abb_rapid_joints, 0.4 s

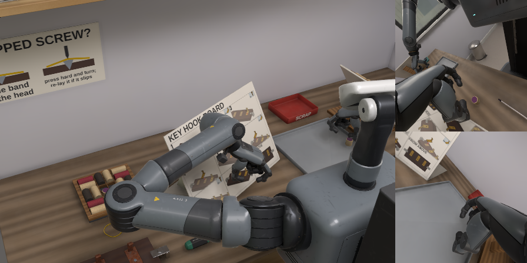R joints -6 128 -16 122 127 -18 -14, 485 -400 838, 0 0 -100, 92 39 -1, 20, tips 17 21 108, 26 71 109, 6 44 75, -13 40 67. L joints 60 71 -50 135 114 -66 -37, 378 52 882, -1 0 -100, 32 95 0, 19, tips 17 -22 108, 26 -71 109, 6 -44 75, -13 -41 66. Torso joints 518. Base. Camera -441 627 1793, 72 -35 -60, -43 -90 1
T_ROB_R: MoveAbsJ [-5.7,128.4,-16.1,121.9,127.0,-17.6,-14.0], vmax, fine, tool0;
T_ROB_R: g_MoveTo 19.6;
T_ROB_R: Set_thumb [16.9,21.3,108.1];
T_ROB_R: Set_index [26.2,71.2,109.2];
T_ROB_R: Set_middle [5.6,43.6,74.8];
T_ROB_R: Set_ring [-13.1,40.1,66.6];
T_ROB_L: MoveAbsJ [59.7,71.1,-49.6,134.9,114.4,-65.5,-37.0], vmax, fine, tool0;
T_ROB_L: g_MoveTo 19.1;
T_ROB_L: Set_thumb [17.4,-21.7,107.7];
T_ROB_L: Set_index [26.2,-70.9,108.8];
T_ROB_L: Set_middle [5.6,-43.7,74.8];
T_ROB_L: Set_ring [-13.1,-40.5,66.3];
Set_torso [518.2];
Set_base [0.0,0.0,0.0];

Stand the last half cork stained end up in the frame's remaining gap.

T_ROB_R: MoveAbsJ [-18.6,133.2,-11.8,116.4,124.7,-10.0,-2.4], vmax, fine, tool0;
T_ROB_R: g_MoveTo 20.1;
T_ROB_R: Set_thumb [17.0,20.8,108.2];
T_ROB_R: Set_index [26.4,71.2,109.2];
T_ROB_R: Set_middle [5.6,43.8,74.4];
T_ROB_R: Set_ring [-13.2,40.1,66.7];
T_ROB_L: MoveAbsJ [56.1,65.4,-57.9,133.0,103.2,-61.4,-38.3], vmax, fine, tool0;
T_ROB_L: g_MoveTo 19.0;
T_ROB_L: Set_thumb [17.4,-22.2,107.4];
T_ROB_L: Set_index [25.9,-71.0,108.7];
T_ROB_L: Set_middle [5.6,-44.2,74.5];
T_ROB_L: Set_ring [-13.2,-40.5,66.4];
Set_base [0.0,-0.1,0.0];
